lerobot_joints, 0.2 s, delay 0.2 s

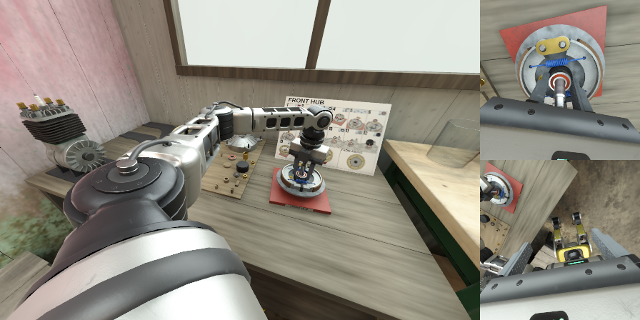R joints 163 -9 -133 53 -7 108 -135, 341 25 488, 0 0 -100, 0 -100 0, 110. L joints 82 55 -83 79 85 -90 46, 507 353 79, 0 0 -100, 36 -93 0, 39. Torso joints 358. Base. Head 60 35. Camera 85 76 449, 42 71 -57, 86 -51 0
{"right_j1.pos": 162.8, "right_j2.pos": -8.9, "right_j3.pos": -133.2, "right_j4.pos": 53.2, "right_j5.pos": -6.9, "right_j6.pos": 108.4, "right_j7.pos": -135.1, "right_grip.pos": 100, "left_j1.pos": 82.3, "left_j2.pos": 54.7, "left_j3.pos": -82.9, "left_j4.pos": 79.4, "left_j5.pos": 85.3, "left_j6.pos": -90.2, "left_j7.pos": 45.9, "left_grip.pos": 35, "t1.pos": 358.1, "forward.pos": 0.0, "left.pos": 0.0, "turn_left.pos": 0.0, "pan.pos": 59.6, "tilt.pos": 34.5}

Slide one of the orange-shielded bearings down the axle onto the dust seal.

{"right_j1.pos": 162.8, "right_j2.pos": -8.9, "right_j3.pos": -133.2, "right_j4.pos": 53.3, "right_j5.pos": -6.9, "right_j6.pos": 108.3, "right_j7.pos": -135.1, "right_grip.pos": 100, "left_j1.pos": 82.1, "left_j2.pos": 54.4, "left_j3.pos": -82.9, "left_j4.pos": 79.2, "left_j5.pos": 85.2, "left_j6.pos": -90.0, "left_j7.pos": 45.9, "left_grip.pos": 49, "t1.pos": 358.8, "forward.pos": -0.1, "left.pos": 0.0, "turn_left.pos": 0.0, "pan.pos": 59.5, "tilt.pos": 34.5}
